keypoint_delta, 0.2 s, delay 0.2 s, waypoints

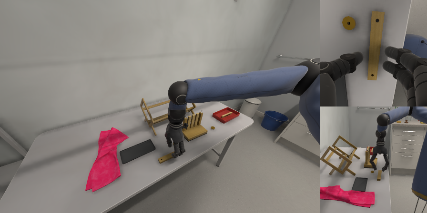R 71 532 388, -1 100 0, 45 1 -89, 38, tips 0 -31 177, 15 30 178, -15 29 178. Base. Camera 597, 0 54 84, 100 0 0

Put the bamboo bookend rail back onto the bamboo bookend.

R502542500502501495498500503i500500500m500500500 B500500500
